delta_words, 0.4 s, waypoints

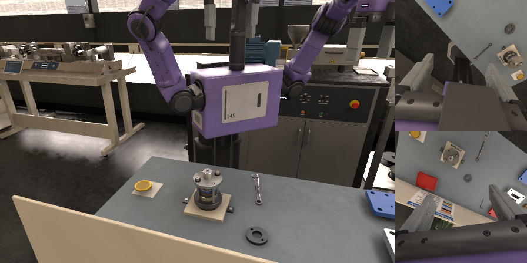R 78 38 638, 0 100 0, 94 0 35, 94. L 416 93 642, 0 100 0, -94 0 -35, 94. Base. Camera 557, -1 41 91, 100 2 0

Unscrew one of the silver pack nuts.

R left 2 up 2 away 3 tipaway 0 L left 2 up 1 away 3 tipaway 0 B506500484
